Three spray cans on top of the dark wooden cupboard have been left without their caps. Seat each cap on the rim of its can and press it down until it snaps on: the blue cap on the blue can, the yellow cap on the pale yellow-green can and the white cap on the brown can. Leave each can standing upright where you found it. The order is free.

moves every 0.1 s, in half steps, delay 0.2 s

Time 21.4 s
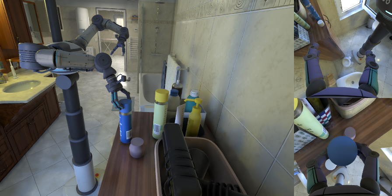C525 R482564379550580469448499415041t500473595i508524597m492525596e406524383 L452538509482565427412523542083t500550596i508451597m492451597e411495562

R498506501t500501500i500499500m500499500
R498510501t500499500i500501500m500501500
hold
Rt500501500m500501500
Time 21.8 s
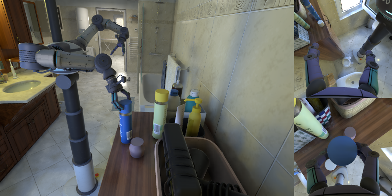C525 R482565379551580469448499415045t500470595i508526597m492527597e406524383 L452538509482565427412523542083t500550596i508451597m492451597e411495562

Rt500499500i500501500
Rt500496500i500505500m500505500
R497494503499500498500t500497500m500503500
R486478510498498494500t500495500i500507500m500506500
R471474523495496489500t500493501i500508500m500507500
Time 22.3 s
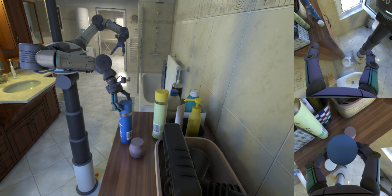C525 R482565379551580468448500415051t500467595i508530597m492530597e405525383 L452538509482565427412523542083t500550596i508451597m492451597e411495562

R453492540490494480500i500507500m500507500
R446518551486492473500
R456544548485492471500t500499500
R470564546485492471500
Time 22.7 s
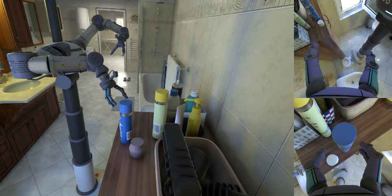C525 R473563387563570466452501413065t500461596i508537597m492537597e395535379 L452538509482565427412523542083t500550596i508451597m492451597e411495562

R478570548485490469500
R481572551485490469500
R478572554483492471500e585434515 Le500498500
R485568548486492473500e626440532
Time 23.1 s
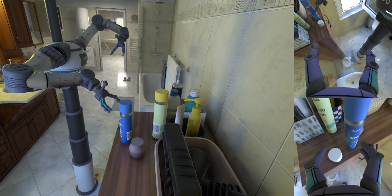C525 R468578397579550463457501410065t500461596i508538597m492538597e393540379 L452538509482565427412523542083t500550596i508451597m492451597e411495562

R507564533494492479500e617482543
R519552515499496488500
R512526505
R502506499
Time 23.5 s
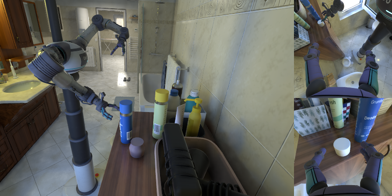C525 R468591404587534464462500408066t500461596i508538597m492538597e416534387 L452538509482565427412523542083t500550596i508451597m492451597e411495562

hold
hold
hold
hold
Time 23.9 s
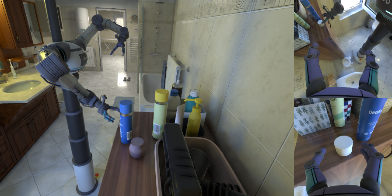C525 R468592404587534464462500408066t500461596i508538597m492538597e417534388 L452538509482565427412523542083t500550596i508451597m492451597e411495562

hold
R513512494t500504500i500498500m500497500
R526526488t500506500i500496500m500495500
R533532486500498500500i500496500m500495500
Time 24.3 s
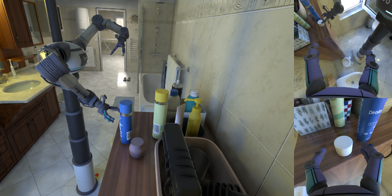C525 R469593404587534464462500408065t500462596i508538597m492538597e418535388 L452538509482565427412523542083t500550596i508451597m492451597e411495562

R535532486i500496500m500495500
R528526488i500496500m500495500
R519518493t500501500i500495500m500495500
R509510495t500502500m500495500
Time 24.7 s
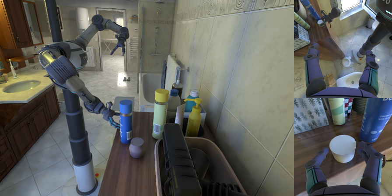C525 R477600401587534465463500407054t500467596i508533597m492532597e423538392 L452538509482565427412523542083t500550596i508451597m492451597e411495562

Rt500503500i500495500m500495500
Rt500504500i500495500m500495500
Rt500499500i500495500m500501500
Rt500501500i500499500m500499500
Rt500508500i500496500m500495500
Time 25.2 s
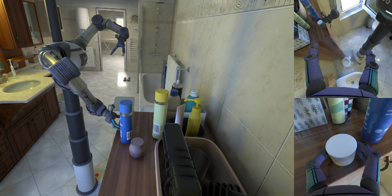C525 R478601400587534465463500407050t500467596i508528597m492528597e424539393 L452538509482565427412523542083t500550596i508451597m492451597e411495562

Rt500515499i500492499m500490499
Rt500517498i500489498m500488498
R500494500t500515498
R503476503t500516498i500487498m500486498
R510454505m500487498
R525436514500496500500
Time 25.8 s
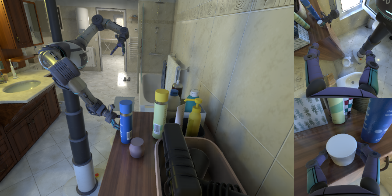C525 R478600400587534465463500407046t500470596i508527597m492527597e423537392 L452538509482565427412523542083t500550596i508451597m492451597e411495562

R540426522500490500500
R552424529500488500500
R560428535501486502500
R564432536501484502500
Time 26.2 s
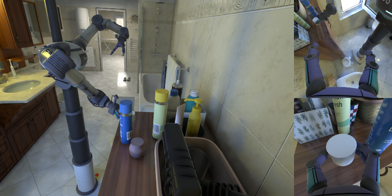C525 R485586404589534469467500406046t500470596i508526597m492526597e421528391 L452538509482565427412523542083t500550596i508451597m492451597e411495562

R564432536500482500500
R562432536500482500500
R562434536500484500500
R564434534500484500500
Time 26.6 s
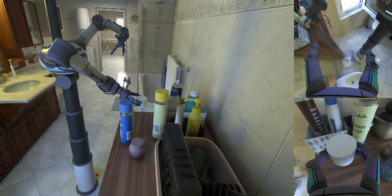C525 R499571412592535480479500402046t500470596i508526597m492526597e425520396 L452538509482565427412523542083t500550596i508451597m492451597e411495562

R562436534501486502500
R552444529500490500500
R538458522500492500500
R520476513
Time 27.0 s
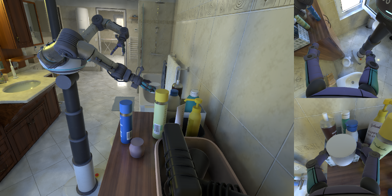C525 R513557420593536491490500401046t500470596i508526597m492526597e429513405 L452538509482565427412523542083t500550596i508451597m492451597e411495562

hold
hold
hold
hold
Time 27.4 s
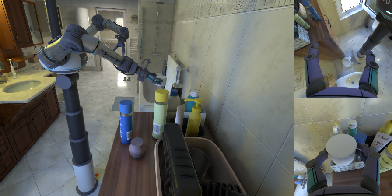C525 R517553422593536493492500400045t500470596i508526597m492526597e431511408 L452538509482565427412523542083t500550596i508451597m492451597e411495562

R500500500
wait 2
R513482502t500519497i500486498m500485498
R528466504t500528492i500479495m500478495
R535468507t500529491i500478494m500477494
R538476508t500530490i500477494m500476493
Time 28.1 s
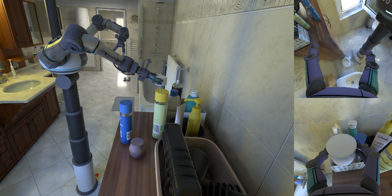C525 R519550422593536493492501400045t500470596i508526597m492526597e432510411 L452538509482565427412523542083t500550596i508451597m492451597e411495562

R540484507
R540490507
R535496507
R533502505
